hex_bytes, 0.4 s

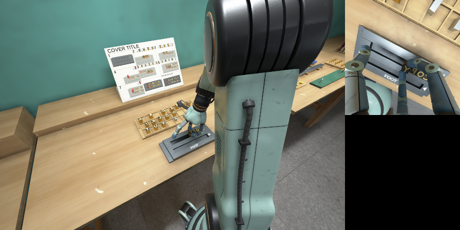R 81 528 437, -19 98 -3, 89 18 41, 64, tips 0 -82 147, 17 11 147, -16 9 147. Base. Camera 577, 0 69 72, 100 0 0

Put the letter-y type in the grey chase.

7DB80C81A80676A81DA73800800800800800800800800800800800800
